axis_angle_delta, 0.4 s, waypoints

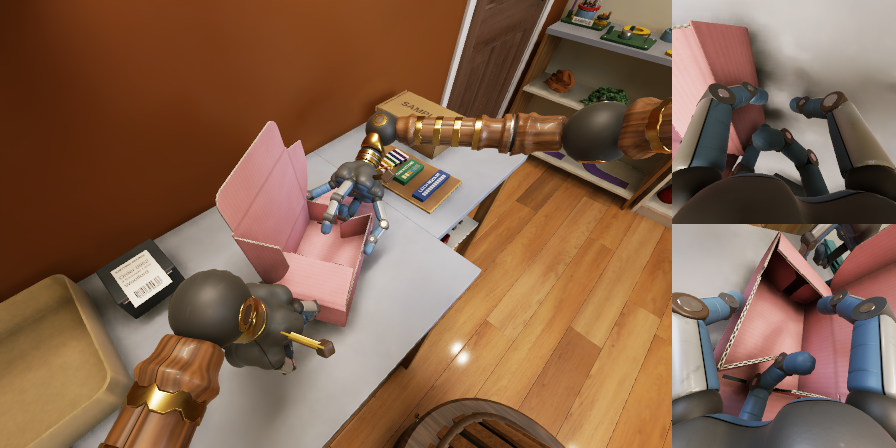R 678 -80 66, -24 86 -45, 96 27 0, 185, tips 0 -82 178, 72 0 179, -4 123 171, 26 0 113. L 606 147 49, 13 -25 -96, -92 34 -21, 47, tips 0 25 179, 43 0 179, 2 -41 178, 26 0 113. Base. Camera 379 229 623, 44 -46 -77, -73 -68 -1

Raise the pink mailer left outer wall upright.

right position: -0.3 0.5 0.0; rotation: -0.15 -0.04 0.99 1.6; gripper: 17.0; thumb: 0.0 2.9 -0.3; index: 0.0 0.0 0.0; middle: 0.2 -2.1 1.0; ring: 0.0 0.0 0.0
left position: -1.4 -1.5 -0.1; rotation: -0.91 -0.40 0.07 13.9; gripper: 5.5; thumb: 0.0 0.1 0.0; index: 0.0 0.0 0.0; middle: 0.4 -0.8 0.2; ring: 0.0 0.0 0.0
